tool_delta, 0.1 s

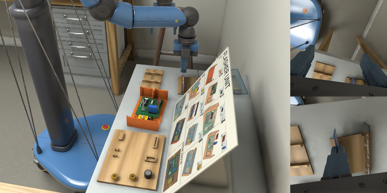R 160 637 996, 0 100 0, 100 0 -10, 1. L 81 558 1188, 0 100 0, 100 0 -5, 94. Base. Camera 695, 0 62 79, 100 0 0

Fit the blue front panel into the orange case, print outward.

R497496470500500500499 L500500500 B500500500
